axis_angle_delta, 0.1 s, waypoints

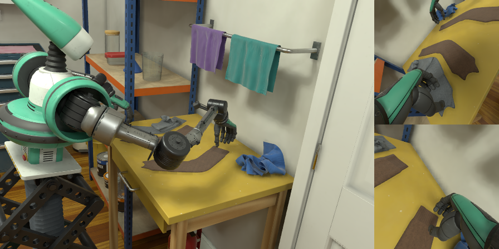R 657 -199 913, 0 0 -100, 93 36 0, 36, tips 15 21 124, 21 72 125, 4 72 125, -12 73 122, -28 75 110. L 395 213 900, 1 1 -100, -85 53 0, 36, tips 15 -22 124, 21 -72 125, 4 -72 125, -12 -73 122, -28 -75 109. Base. Camera -272 -1127 1515, 58 72 -38, 80 -60 7

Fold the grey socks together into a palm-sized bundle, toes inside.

right position: 0.0 0.0 0.0; rotation: 0.11 0.16 -0.98 0.6; gripper: 3.5; thumb: 0.0 0.0 0.0; index: 0.0 0.0 0.0; middle: 0.0 0.0 0.0; ring: 0.0 0.0 0.0; little: 0.0 0.0 0.0
left position: -0.1 0.1 -0.4; rotation: -0.50 -0.18 0.85 0.8; thumb: 0.0 0.0 0.0; index: 0.0 0.0 0.0; middle: 0.0 0.1 0.0; ring: 0.0 0.0 0.0; little: 0.0 0.1 0.0
base: 0.0 0.0 0.0
